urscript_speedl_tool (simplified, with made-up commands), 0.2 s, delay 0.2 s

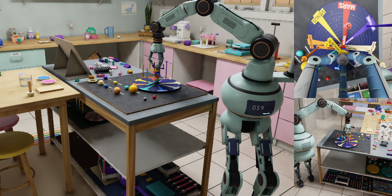R 78 424 1817, 2 100 0, 98 -2 -20, 27, tips 0 -22 146, 19 10 146, -18 11 146. Base. Camera 1331, 1 34 94, 100 -2 0

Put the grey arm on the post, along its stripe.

speedl(in_tool([0.000, 0.000, 0.000, 0.00, 0.00, 0.00]), a=5)
rq_move(234)
set_thumb([0.000, 0.000, 0.000])
set_index([0.000, 0.000, 0.000])
set_middle([0.000, 0.000, 0.000])
set_base([0.000, 0.000, 0.00])
